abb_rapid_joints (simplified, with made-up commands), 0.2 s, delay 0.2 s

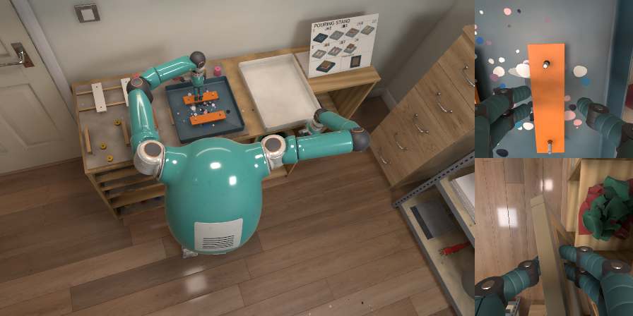R joints 107 119 -124 114 92 -51 -3, 302 -529 -15, 1 0 -100, 96 27 1, 9, tips 0 -13 144, 12 13 145, -12 12 146. L joints 105 36 -73 77 -92 90 70, 553 28 83, 0 0 -100, 99 12 0, 52, tips 0 35 145, 12 -34 147, -12 -34 146. Torso joints 422. Base. Camera -519 127 1476, 44 -17 -88, -12 -98 13
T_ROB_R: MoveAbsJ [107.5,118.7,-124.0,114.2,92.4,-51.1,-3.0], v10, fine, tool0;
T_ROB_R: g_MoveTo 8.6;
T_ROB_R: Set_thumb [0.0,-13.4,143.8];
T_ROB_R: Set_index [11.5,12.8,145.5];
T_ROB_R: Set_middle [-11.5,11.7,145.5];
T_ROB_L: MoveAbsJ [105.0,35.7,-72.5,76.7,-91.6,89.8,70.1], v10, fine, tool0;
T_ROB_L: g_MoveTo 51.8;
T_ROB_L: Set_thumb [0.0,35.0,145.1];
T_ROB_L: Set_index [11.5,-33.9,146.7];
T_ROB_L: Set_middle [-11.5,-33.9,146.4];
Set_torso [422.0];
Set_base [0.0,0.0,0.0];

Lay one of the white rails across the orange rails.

T_ROB_R: MoveAbsJ [107.5,118.8,-123.9,114.3,92.2,-51.2,-2.8], v10, fine, tool0;
T_ROB_R: g_MoveTo 0.4;
T_ROB_R: Set_thumb [0.0,6.0,134.6];
T_ROB_R: Set_index [11.5,-5.7,136.9];
T_ROB_R: Set_middle [-11.5,-2.0,139.4];
T_ROB_L: MoveAbsJ [101.7,49.6,-70.9,82.0,-90.0,90.5,34.4], v400, fine, tool0;
T_ROB_L: g_MoveTo 51.9;
T_ROB_L: Set_thumb [0.0,34.6,145.1];
T_ROB_L: Set_index [11.5,-33.4,146.8];
T_ROB_L: Set_middle [-11.5,-33.4,146.5];
